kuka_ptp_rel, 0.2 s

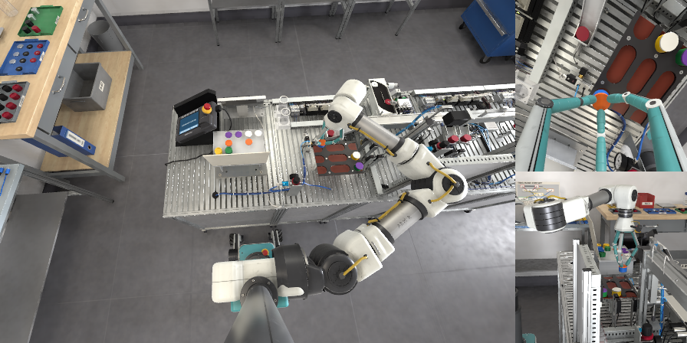R joints 108 65 -92 113 99 -96 -131, 543 -339 160, 0 1 -100, -100 1 0, 22, tips 0 -16 198, 15 9 199, -15 9 199. Torso joints 292. Camera 105 -13 979, 36 -2 -93, -8 -100 0

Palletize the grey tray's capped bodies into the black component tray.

PTP_REL {A1 -0.65, A2 3.53, A3 0.85, A4 -2.73, A5 -1.08, A6 -1.18, A7 -6.21}
GRIP(6.5)
